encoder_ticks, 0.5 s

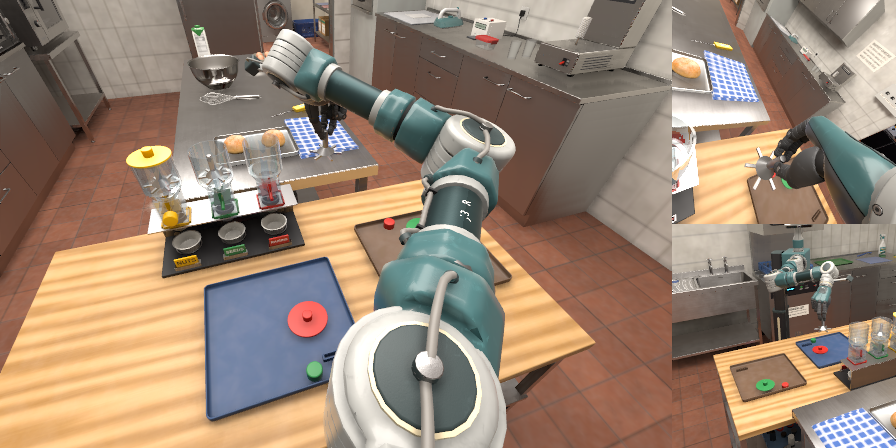R joints 95 98 -81 87 -137 99 -102, 324 -723 345, -3 -13 -99, -17 -98 13, 5, tips 15 36 124, 24 56 125, 6 57 125, -10 43 56, -22 42 51. Torso joints 766. Base. Head -71 42. Camera 78 -86 674, 24 -70 -67, -95 -32 0
3132,3163,1131,3033,487,3174,889,5,15,36,124,24,56,125,6,57,125,-10,43,56,-22,42,51,766,0,0,2048,1239,2525

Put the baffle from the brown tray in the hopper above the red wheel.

3144,2949,1196,2846,412,3211,835,0,15,47,121,23,52,123,5,52,122,-11,43,56,-21,41,51,766,0,0,2048,1239,2525
